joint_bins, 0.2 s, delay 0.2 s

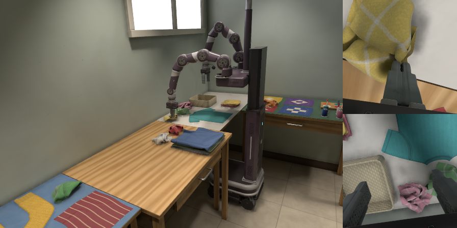R joints -20 16 22 122 0 19 20, 337 -91 1068, 0 0 -100, 1 100 0, 93. L joints 15 70 18 74 0 18 83, 477 298 834, 1 0 -100, -99 -13 -1, 2. Torso joints 857. Base. Camera -558 1855 1485, 53 -79 -32, -84 -54 -7

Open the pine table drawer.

128 128 128 128 128 128 128 253 129 122 129 133 128 128 127 15 128 128 128 128
